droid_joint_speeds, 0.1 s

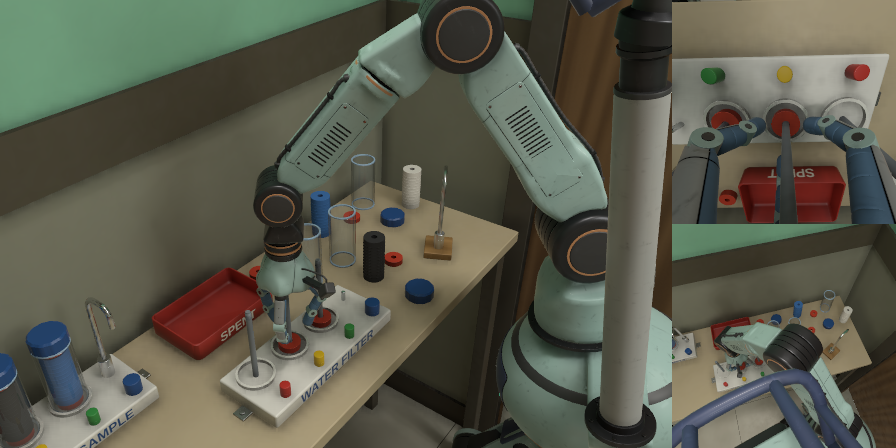R joints -17 20 112 -4 39 -19, 408 132 902, 0 0 -100, 78 63 0, 48, tips 0 -31 147, 28 16 147, -29 16 146. Torso joints 243. Base. Camera 66 868 1619, 27 -80 -54, -95 -31 -2

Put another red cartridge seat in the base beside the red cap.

[-0.01, -0.24, -0.08, 0.02, 0.32, -0.02, 0.56, 0.000, 0.000, 0.000, 0.000, 0.000, 0.000, 0.000, 0.000, 0.000, 0.000, 0.000, 0.000, 0.00]
